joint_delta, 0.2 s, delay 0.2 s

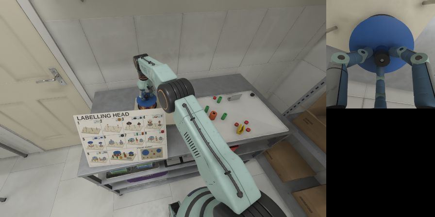R joints -14 64 36 -1 75 -62, 677 173 963, 0 0 -100, 23 97 0, 35, tips 0 -25 147, 22 13 147, -23 12 147. Torso joints 316. Base. Head -12 50. Camera 44 194 1565, 63 -14 -76, -21 -98 0

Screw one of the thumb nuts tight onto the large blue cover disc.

R498502495498503001499t500501499i500500500m500500500 B500500500
